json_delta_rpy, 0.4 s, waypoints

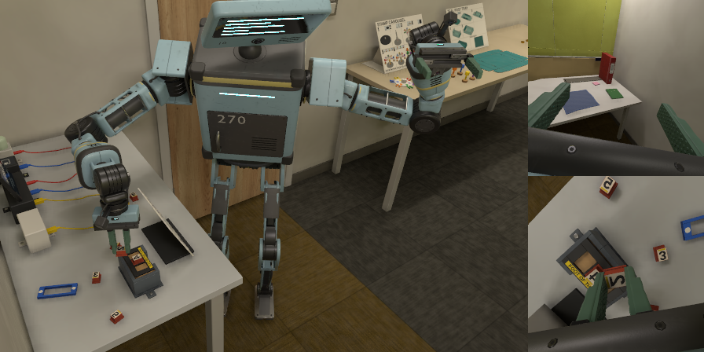R 562 -300 123, 17 4 -98, 19 -98 -1, 23. L 393 499 612, 99 8 -7, 7 -100 -5, 110. Camera 1394 81 994, -81 -1 -58, -5 100 5

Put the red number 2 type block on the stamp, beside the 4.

{"right": {"position": {"x": -29.3, "y": 18.1, "z": -6.5}, "rotation": {"roll": -0.2, "pitch": -0.1, "yaw": 24.2}, "grip": 0.01}, "left": {"position": {"x": 0.2, "y": -0.1, "z": 0.0}}}
